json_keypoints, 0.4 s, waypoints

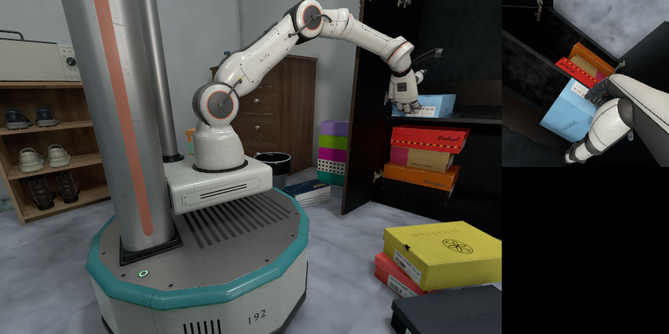R 996 -68 605, 98 18 -1, -1 -1 -100, 128, tips 21 -8 177, 30 141 178, 5 142 178, -18 142 172, -39 140 150. Base. Camera -168 -627 614, 45 84 -31, 88 -48 -4
{"arm": {"points": [878.1, -89.2, 606.5, 997.0, -67.2, 678.9, 995.2, -68.1, 531.0], "thumb": [21.0, -8.0, 176.7], "index": [30.0, 140.6, 178.2], "middle": [5.2, 141.7, 178.0], "ring": [-17.9, 141.7, 172.4], "little": [-39.3, 139.9, 149.7]}, "base": [0.0, 0.0, 0.000]}

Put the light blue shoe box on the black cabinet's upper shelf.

{"arm": {"points": [878.3, -88.9, 605.4, 996.7, -66.8, 678.6, 995.9, -67.6, 530.6], "thumb": [21.1, -8.0, 176.8], "index": [29.9, 140.1, 178.1], "middle": [5.1, 140.9, 177.3], "ring": [-17.8, 142.0, 172.3], "little": [-39.8, 142.0, 148.8]}, "base": [-0.3, 0.2, 0.000]}
